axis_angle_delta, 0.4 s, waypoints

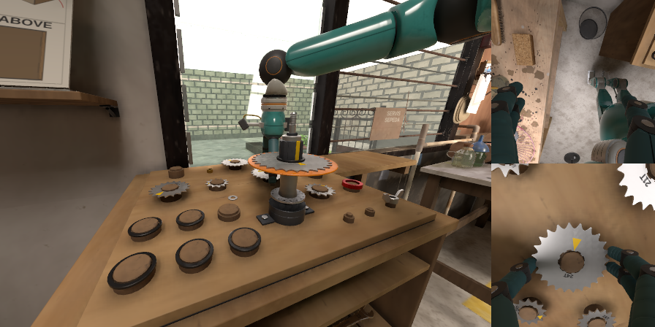R 511 -313 43, 3 -2 -100, 83 -55 3, 93, tips 0 -58 146, 12 53 147, -12 53 147. L 301 367 361, 0 0 -100, 0 -100 0, 126, tips 0 75 145, 12 -74 147, -12 -74 147. Base. Head -30 16. Camera 180 -47 180, 83 -48 -27, -50 -87 0

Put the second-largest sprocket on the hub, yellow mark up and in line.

right position: -1.4 0.9 7.9; rotation: 0.01 0.08 1.00 25.4; gripper: 7.8; thumb: 0.0 0.7 0.0; index: 0.0 -0.6 0.0; middle: 0.0 -0.5 0.0
left position: 0.0 0.0 0.0
base: 0.0 0.0 0.0
